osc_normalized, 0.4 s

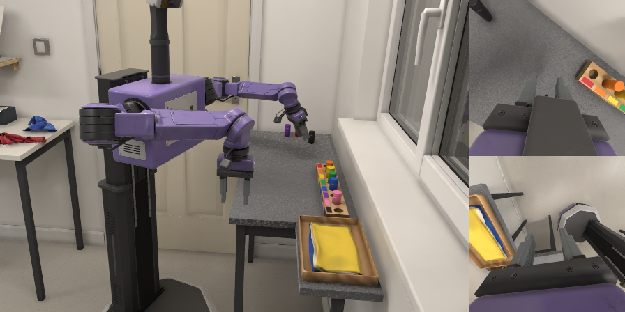R 445 -239 972, 0 0 -100, -94 -33 0, 50. L 395 554 920, 31 31 -90, 70 -71 0, 39. Base. Camera 909 -1235 1515, -40 85 -36, 90 43 2

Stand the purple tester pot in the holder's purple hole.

[0.000, 0.000, 0.000, 0.000, 0.000, 0.000, -0.07, -0.299, 0.477, -0.022, 0.008, 0.010, 0.224, 0.17, 0.000, 0.000, 0.000]
